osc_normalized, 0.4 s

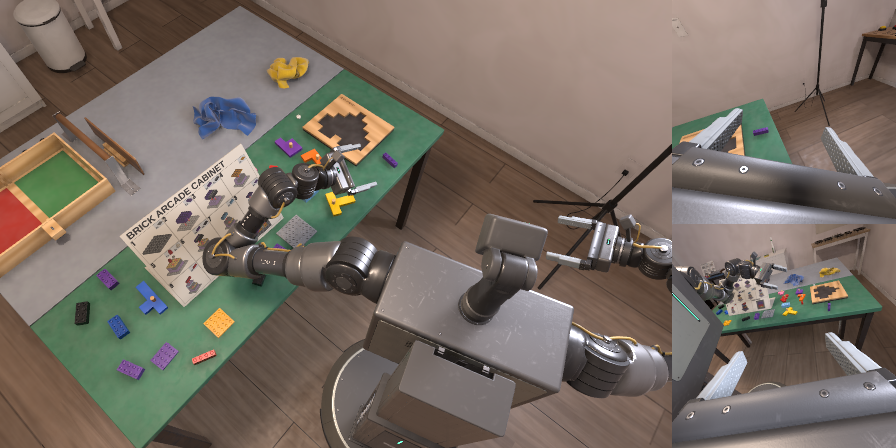R 372 -167 338, 7 93 -37, 99 -10 -5, 110. L 430 366 264, 78 -55 -32, -63 -70 -34, 110. Base. Camera -327 156 1297, 46 17 -87, 40 -92 3

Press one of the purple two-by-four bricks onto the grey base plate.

[0.000, 0.000, 0.000, 0.000, 0.000, 0.000, -1.00, 0.000, 0.000, 0.000, 0.000, 0.000, 0.000, -1.00, -0.145, 0.000, 0.008]
